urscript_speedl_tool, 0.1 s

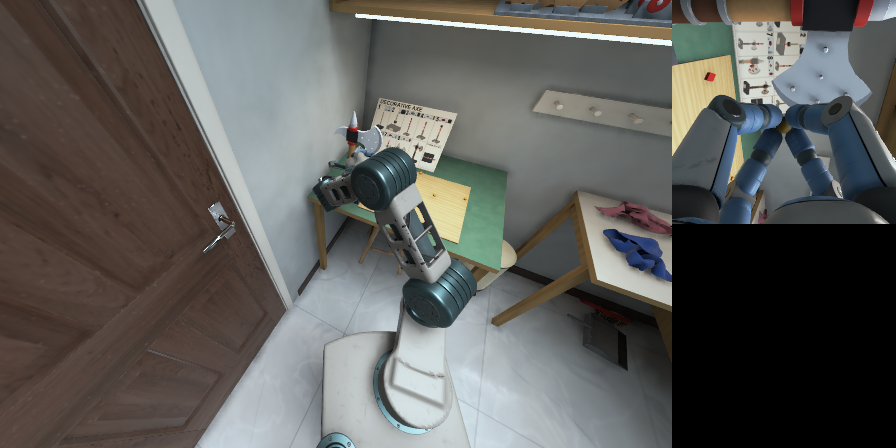R 129 499 750, 41 21 89, 71 -69 -16, 12, tips 0 -16 157, 15 0 157, 0 15 157, -16 0 157. Base. Camera 773, 0 77 64, 100 0 0

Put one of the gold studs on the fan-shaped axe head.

speedl(in_tool([0.063, 0.045, 0.044, -0.40, 0.26, 0.11]), a=5)
rq_move(255)
set_thumb([0.000, 0.000, 0.000])
set_index([0.000, 0.000, 0.000])
set_middle([0.000, 0.000, 0.000])
set_ring([0.000, 0.000, 0.000])
set_base([0.000, 0.000, 0.00])
